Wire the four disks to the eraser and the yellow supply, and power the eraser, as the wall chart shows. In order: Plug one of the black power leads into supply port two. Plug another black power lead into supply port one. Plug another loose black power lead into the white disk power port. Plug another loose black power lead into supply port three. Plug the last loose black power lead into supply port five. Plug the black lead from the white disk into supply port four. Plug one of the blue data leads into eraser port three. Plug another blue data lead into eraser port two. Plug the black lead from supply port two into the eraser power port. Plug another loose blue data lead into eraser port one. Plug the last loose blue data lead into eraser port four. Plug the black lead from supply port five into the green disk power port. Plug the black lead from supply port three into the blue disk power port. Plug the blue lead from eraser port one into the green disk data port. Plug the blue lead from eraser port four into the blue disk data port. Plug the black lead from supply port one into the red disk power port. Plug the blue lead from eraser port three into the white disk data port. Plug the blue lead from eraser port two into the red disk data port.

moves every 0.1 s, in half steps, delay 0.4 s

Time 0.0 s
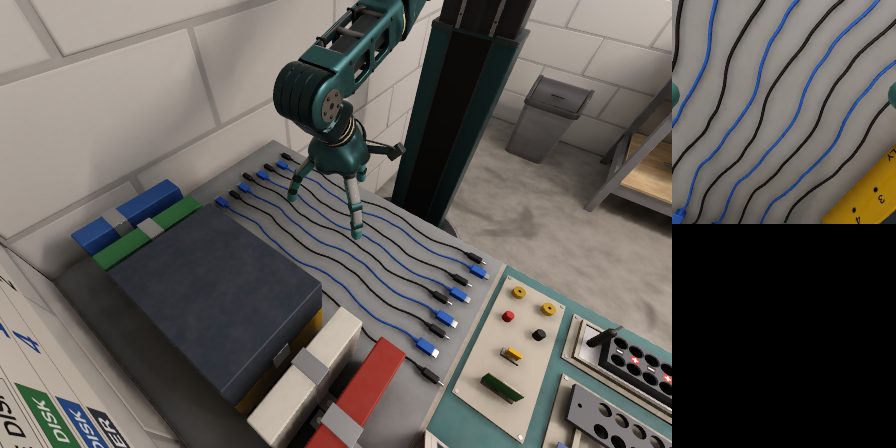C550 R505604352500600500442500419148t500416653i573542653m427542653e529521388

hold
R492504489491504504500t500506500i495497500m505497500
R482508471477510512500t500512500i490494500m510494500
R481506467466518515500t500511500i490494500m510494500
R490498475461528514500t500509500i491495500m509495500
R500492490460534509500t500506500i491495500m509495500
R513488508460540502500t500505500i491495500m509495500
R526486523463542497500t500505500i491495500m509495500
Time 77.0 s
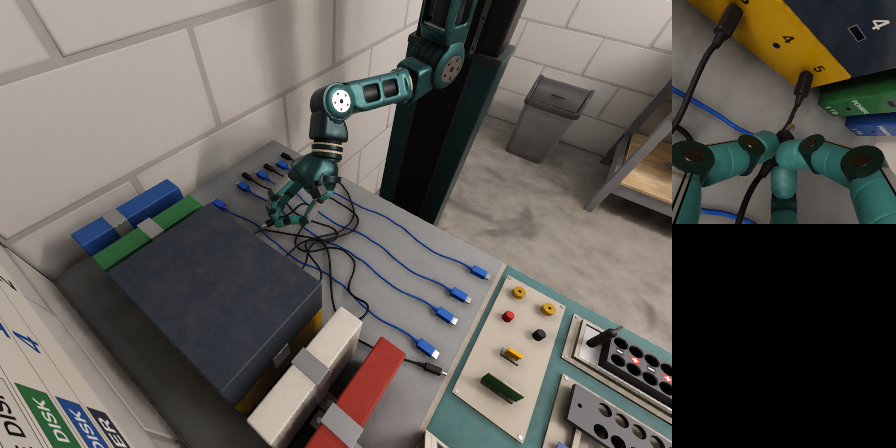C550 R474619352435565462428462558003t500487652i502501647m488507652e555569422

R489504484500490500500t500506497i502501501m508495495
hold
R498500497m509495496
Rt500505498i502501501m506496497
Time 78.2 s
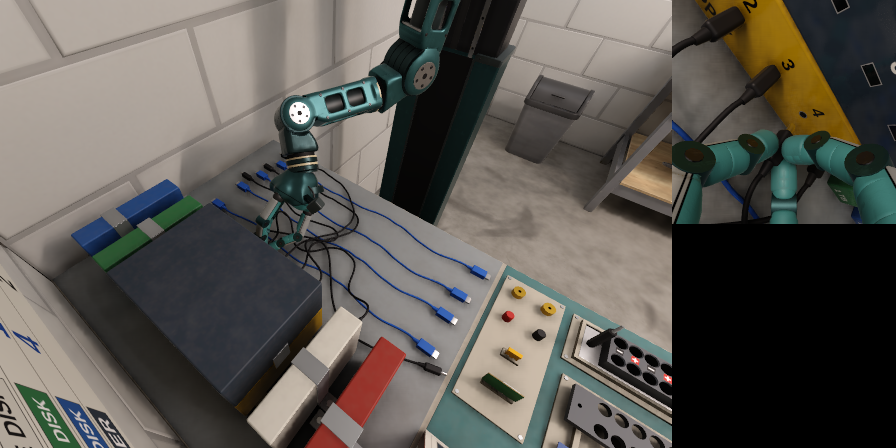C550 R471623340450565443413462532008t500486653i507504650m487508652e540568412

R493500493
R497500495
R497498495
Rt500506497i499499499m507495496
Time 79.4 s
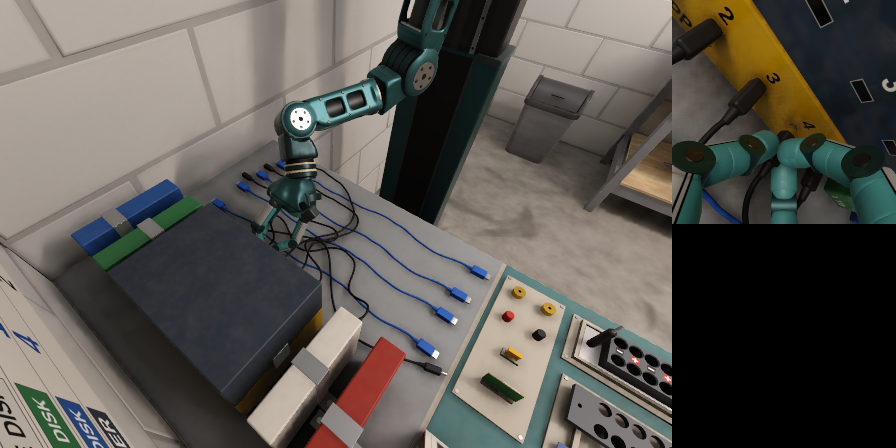C550 R469623337447564445415462537004t500487652i503502647m487507652e539568411

R494502499476494500500t500514493i495497497m518489490
R491498494481498487500t500515492i493496495m519489488
R489496488496498498500t500517491i490494493m522487486
R491498484511498519500t500519489i488493491m524486483
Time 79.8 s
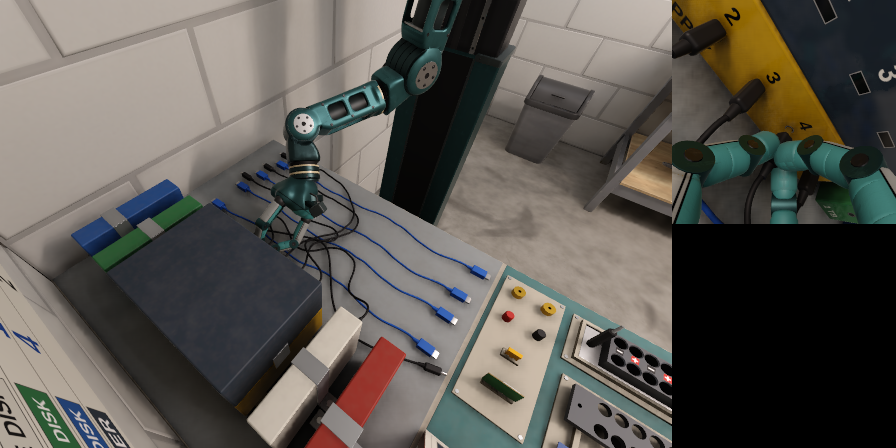C550 R469623338444548432418457537002t500488651i501501646m488507651e541568413

R493498480519500531500t500520488i487493490m525485482
R491498480517500527500
R487496482502500506500
R482498485489500484500
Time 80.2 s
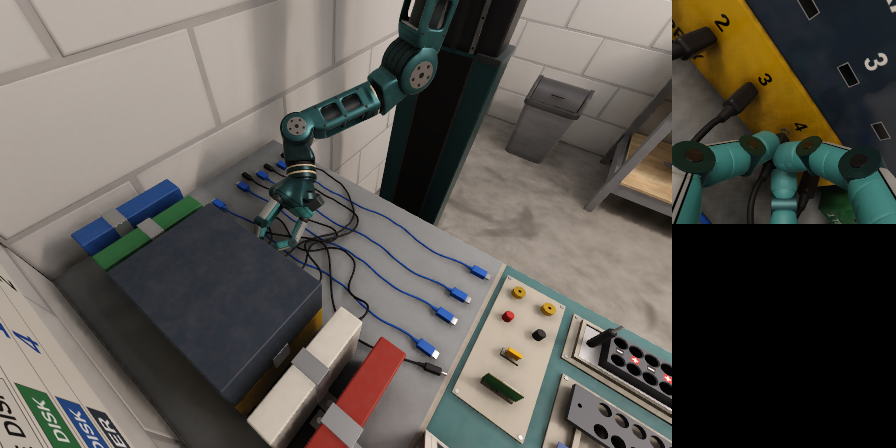C550 R468623337446543428417460538001t500488652i500500646m488507651e539568413

R480498485481500469500
R480498485482500474500
R486498488495500496500
R490498485507500517500
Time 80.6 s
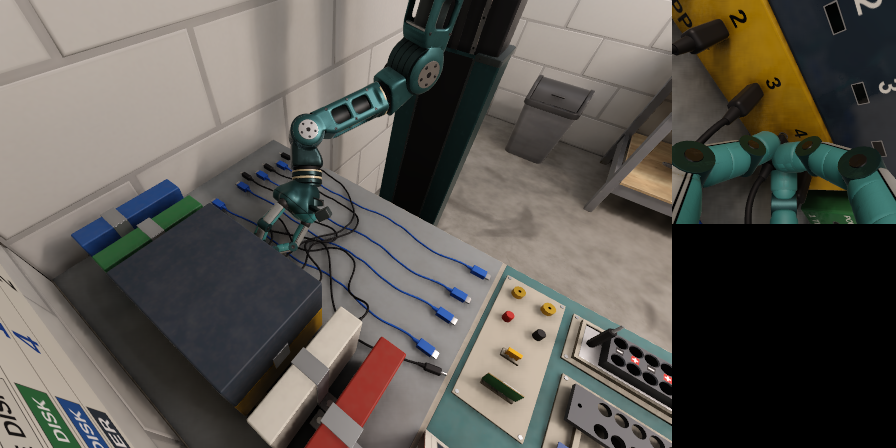C550 R468623336442542430421450536001t500488651i500500645m488507651e542568413

R490498482510500518500
R489498484
hold
hold
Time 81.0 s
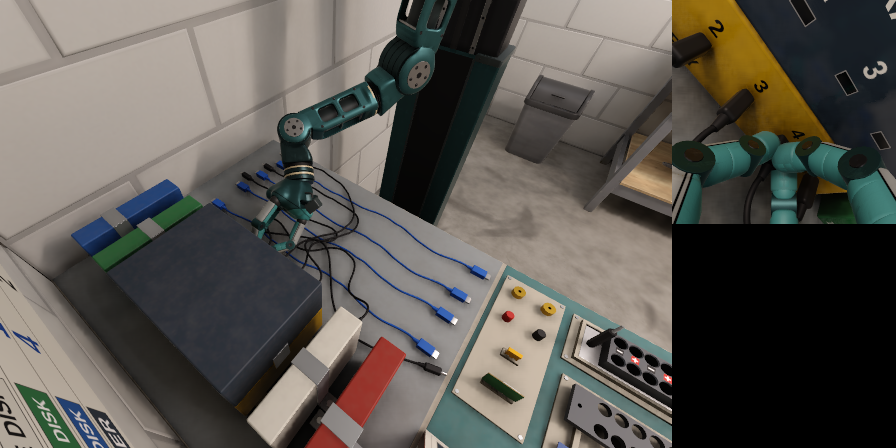C550 R467623336447543428416461538001t500488651i500500645m488507651e538568412

R495498493t500519489i489493491m524486483
R501500502t500513493i495497497m518490490
R503498505t500501499i508505504m504498498
R507498507t500493501i516509507m495503501
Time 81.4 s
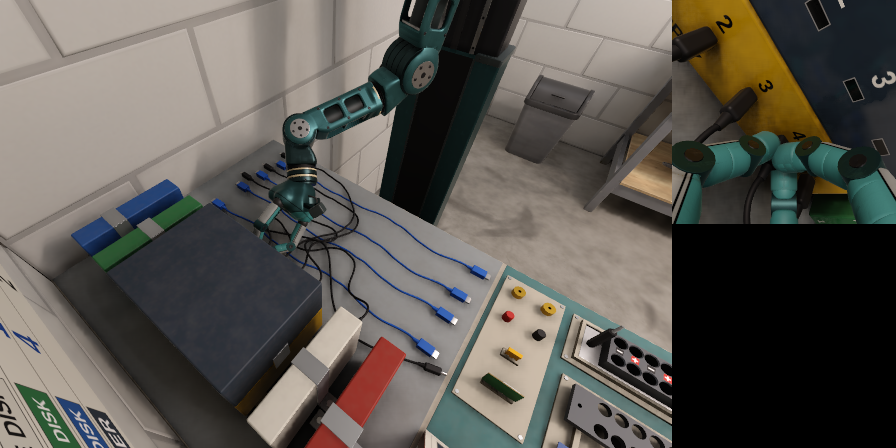C550 R467623336444543429418456537001t500488651i500500645m488507651e539568412

R512494514t500492501i518511507m494503501
R518490522t500493501i513507505m494503501
R523480530t500497500i505503501
R523472533500502500500t500498500i503502500
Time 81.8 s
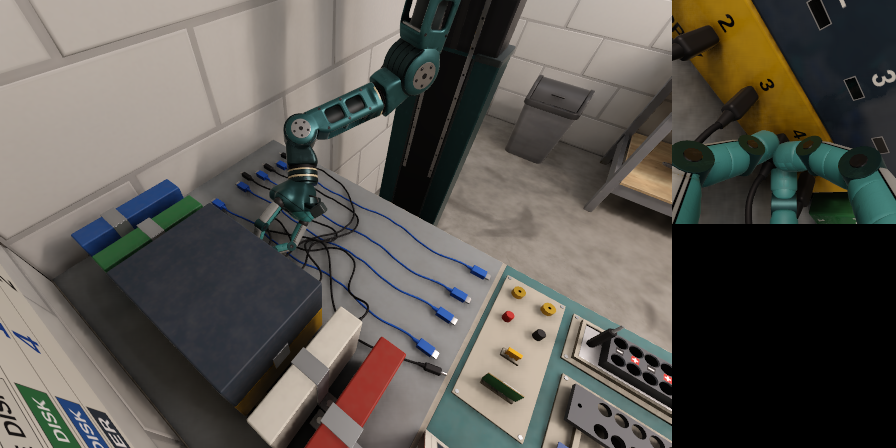C550 R468623336444543429419455537004t500486652i503501647m488507652e541568413

R515478529500508500500t500498500i503502500m498501500
R504490524500516497500
R495496528501530494500
R492498537501542492500
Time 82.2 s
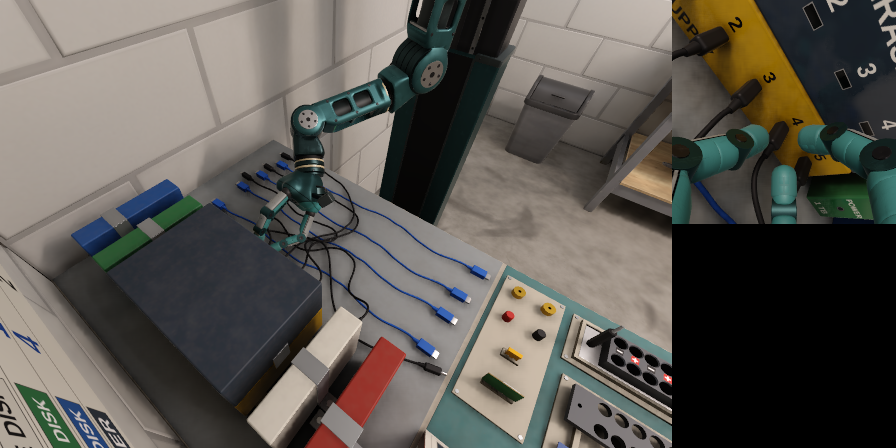C550 R472620341444543429419455537025t500479653i517510653m482511653e545569416

R492496545500550490500
R489496551502556489500
R488496552502558489500
R488498552502558489500
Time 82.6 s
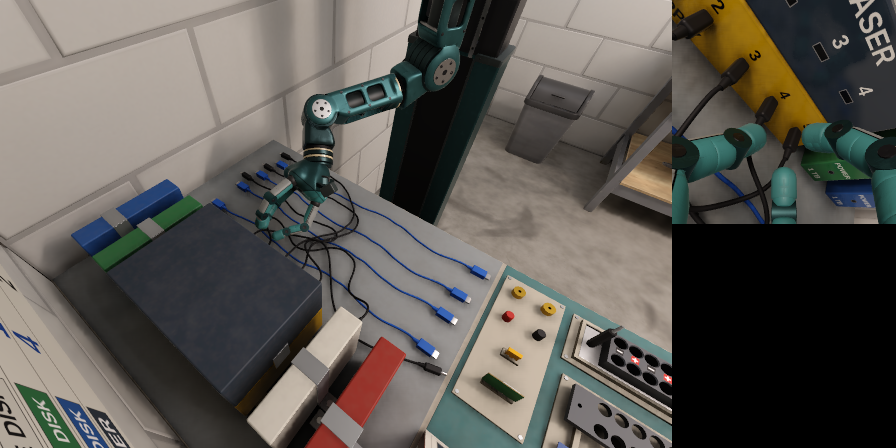C550 R472618347435545439424457549029t500477653i520512653m480511653e552569419

R487502551502558489500
R487506551501560487500
R487510551501560487500
R485510552502560489500
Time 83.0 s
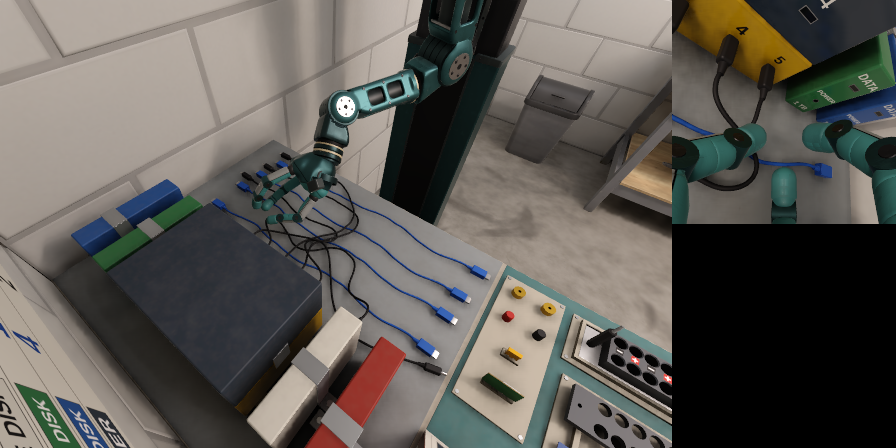C550 R469617358420551468445461574030t500477653i520512653m480511653e560568424

R483514549502560489500
R478516545501558487500
R472518537502554489500
R469518526502550489500
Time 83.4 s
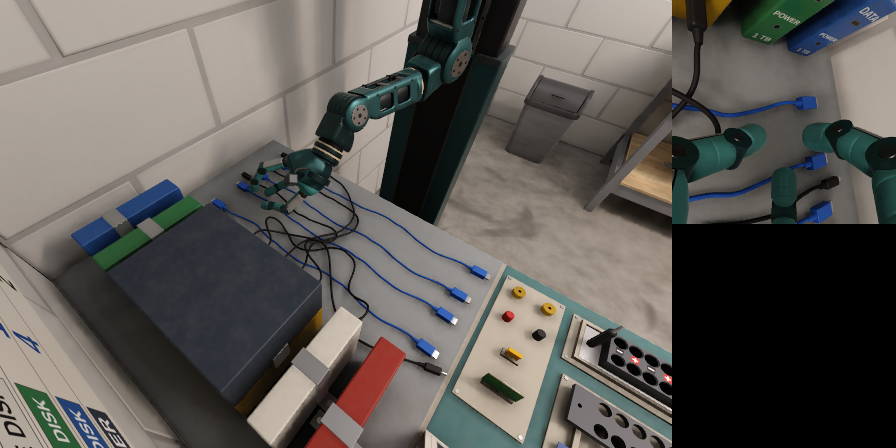C550 R466618370419558502476464590030t500477653i520512653m480511653e560568426

R477516516501538492500
R482512510499526496500
hold
R498502501500504500500
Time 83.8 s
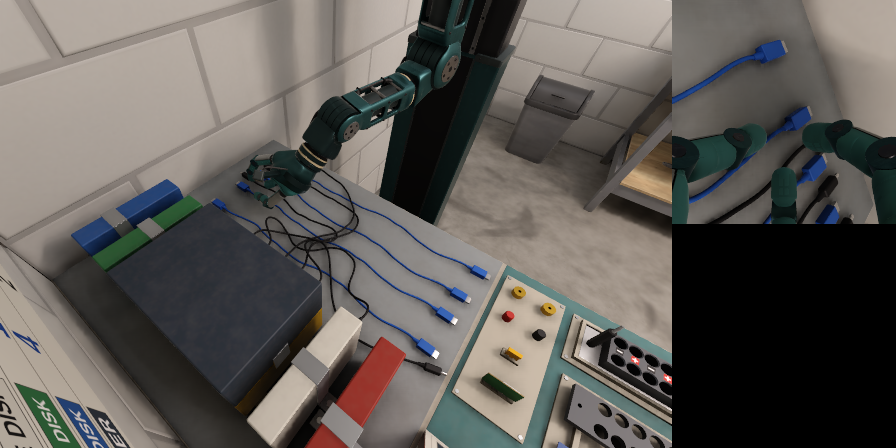C550 R462622379431564533510463592030t500477653i520512653m480511653e553569421

hold
hold
R482504510
R467508518
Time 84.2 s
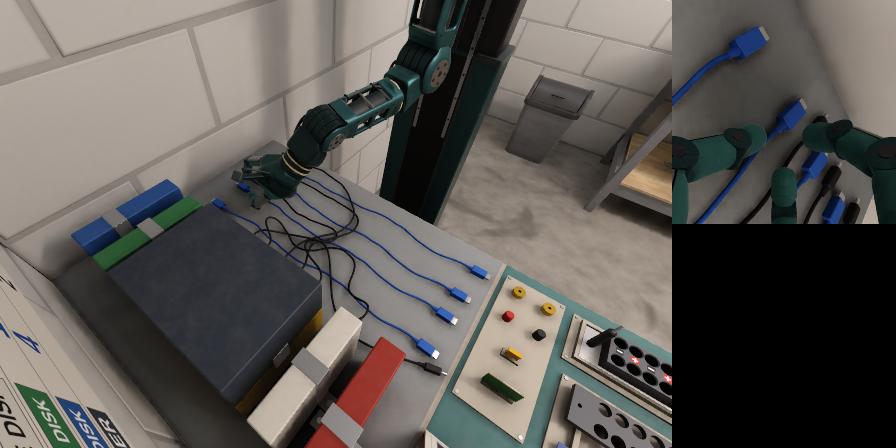C550 R459624381439566543523463590030t500477653i520512653m480511653e547569415

R456510524500502500500
R457510523
R465512517
R475512510
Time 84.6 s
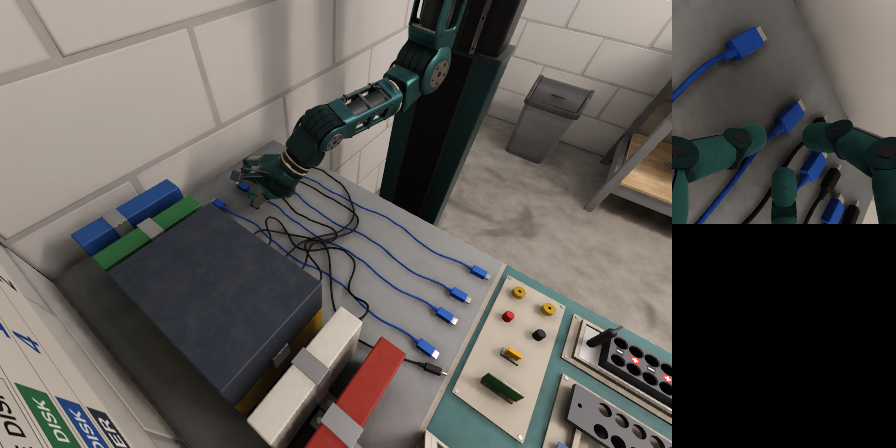C550 R457625383439566544523462590030t500477653i520512653m480511653e546569415

R483510497500492500500
R485506489500484500500
R491506491500486500500
R500508500500492500500
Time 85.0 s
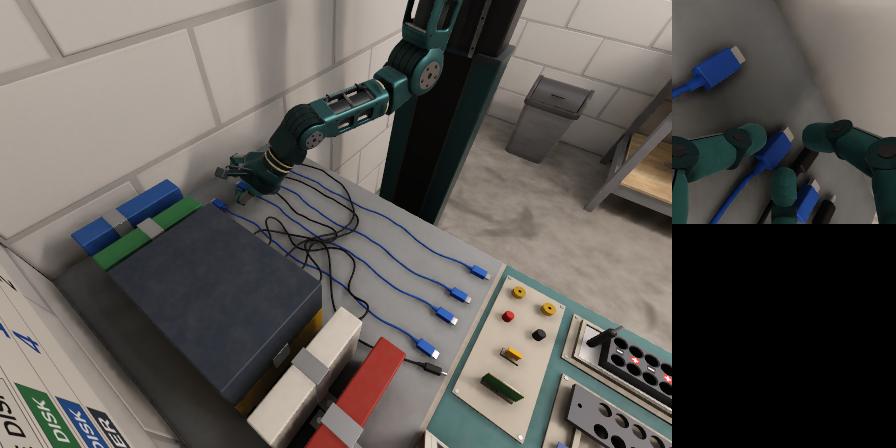C550 R449627386439566544524462589030t500477653i520512653m480511653e542568413

R505510504500496500500
R503510505
R503510505
Rt500499500
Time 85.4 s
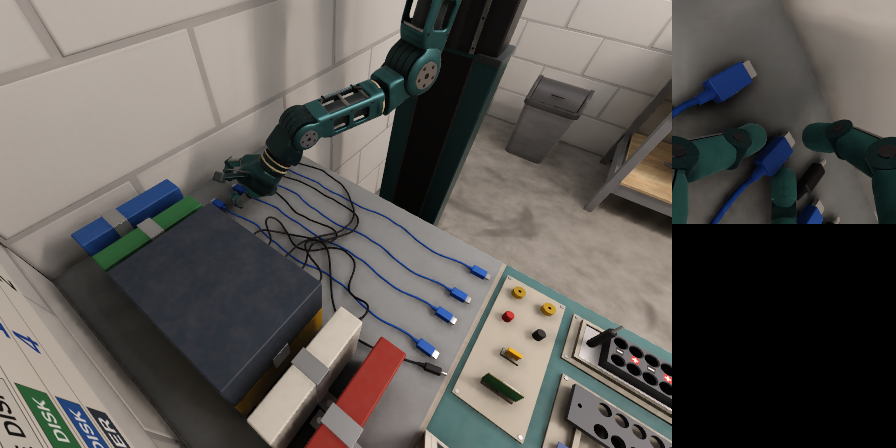C550 R446628385436566539517462591030t500477653i520512653m480512653e541568412

hold
Rt500502501i497498500m503498500
Rt500508501i495497500m507496500
Rt500509501m505497500
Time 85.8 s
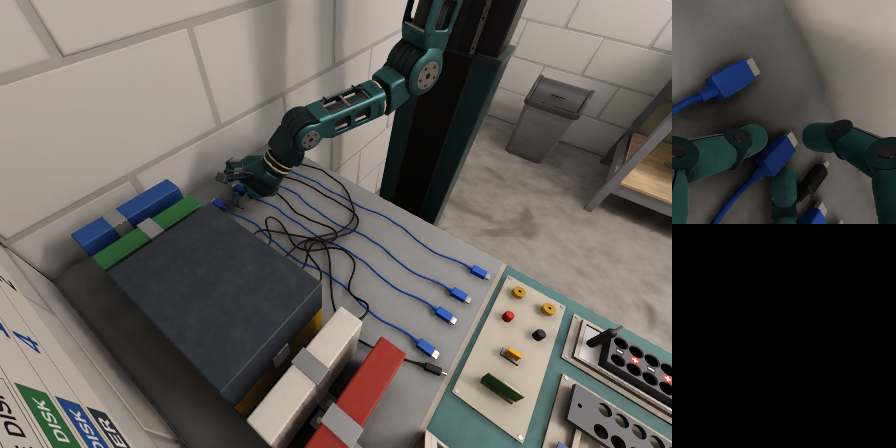C550 R447629385434565538516463591029t500478652i520512653m480512653e541568413

Rt500505500i495497500m505497500
Rt500500499i495497499m501500499
Rt500505497i495497497m506497497
Rt500511495i490494494m512493493
